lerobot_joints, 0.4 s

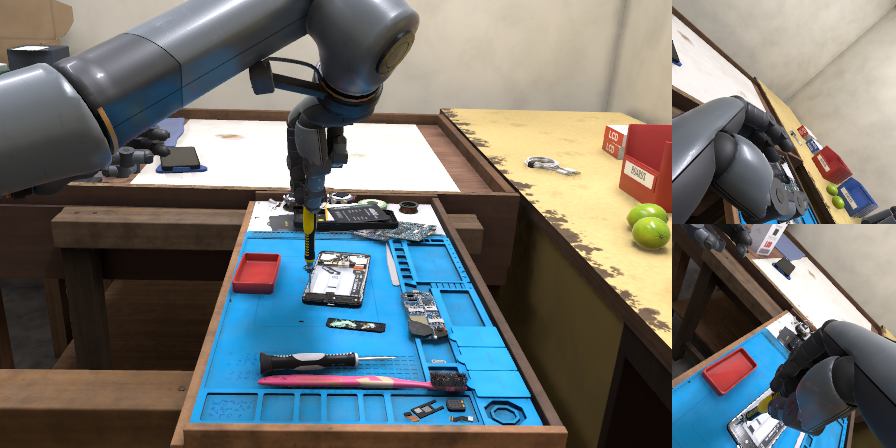R joints 63 29 -19 59 80 -91 -56, 696 -136 135, 1 8 -100, 14 99 8, 4, tips 16 35 123, 24 56 125, 6 54 125, -14 43 56. L joints 121 15 -127 114 -145 100 60, 549 23 159, 89 -45 -2, -45 -89 -5, 43, tips 17 -17 124, 26 -76 125, 6 -76 125, -13 -40 67. Torso joints 496. Camera 451 -746 353, 39 85 -36, 91 -40 3
{"right_j1.pos": 62.5, "right_j2.pos": 28.8, "right_j3.pos": -19.0, "right_j4.pos": 58.8, "right_j5.pos": 79.6, "right_j6.pos": -91.0, "right_j7.pos": -55.7, "right_grip.pos": 4, "right_thumb_x.pos": 16.5, "right_thumb_y.pos": 35.0, "right_thumb_z.pos": 123.2, "right_index_x.pos": 24.3, "right_index_y.pos": 56.4, "right_index_z.pos": 124.7, "right_middle_x.pos": 5.6, "right_middle_y.pos": 53.9, "right_middle_z.pos": 124.6, "right_ring_x.pos": -13.6, "right_ring_y.pos": 43.4, "right_ring_z.pos": 56.0, "left_j1.pos": 121.4, "left_j2.pos": 14.6, "left_j3.pos": -126.9, "left_j4.pos": 114.0, "left_j5.pos": -145.1, "left_j6.pos": 100.3, "left_j7.pos": 59.8, "left_grip.pos": 45, "left_thumb_x.pos": 16.7, "left_thumb_y.pos": -16.9, "left_thumb_z.pos": 123.5, "left_index_x.pos": 26.2, "left_index_y.pos": -76.4, "left_index_z.pos": 125.0, "left_middle_x.pos": 5.6, "left_middle_y.pos": -76.2, "left_middle_z.pos": 124.8, "left_ring_x.pos": -13.1, "left_ring_y.pos": -40.3, "left_ring_z.pos": 66.7, "t1.pos": 495.7}

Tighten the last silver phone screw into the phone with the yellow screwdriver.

{"right_j1.pos": 62.6, "right_j2.pos": 28.4, "right_j3.pos": -19.1, "right_j4.pos": 58.8, "right_j5.pos": 79.4, "right_j6.pos": -90.7, "right_j7.pos": -55.4, "right_grip.pos": 0, "right_thumb_x.pos": 18.5, "right_thumb_y.pos": 45.6, "right_thumb_z.pos": 119.9, "right_index_x.pos": 24.4, "right_index_y.pos": 49.6, "right_index_z.pos": 121.7, "right_middle_x.pos": 5.6, "right_middle_y.pos": 48.8, "right_middle_z.pos": 121.6, "right_ring_x.pos": -13.5, "right_ring_y.pos": 43.5, "right_ring_z.pos": 55.9, "left_j1.pos": 121.4, "left_j2.pos": 14.6, "left_j3.pos": -126.9, "left_j4.pos": 114.0, "left_j5.pos": -145.2, "left_j6.pos": 100.3, "left_j7.pos": 59.8, "left_grip.pos": 45, "left_thumb_x.pos": 16.8, "left_thumb_y.pos": -17.0, "left_thumb_z.pos": 123.6, "left_index_x.pos": 26.1, "left_index_y.pos": -76.5, "left_index_z.pos": 124.9, "left_middle_x.pos": 5.6, "left_middle_y.pos": -76.4, "left_middle_z.pos": 124.8, "left_ring_x.pos": -13.2, "left_ring_y.pos": -40.4, "left_ring_z.pos": 66.3, "t1.pos": 495.7}
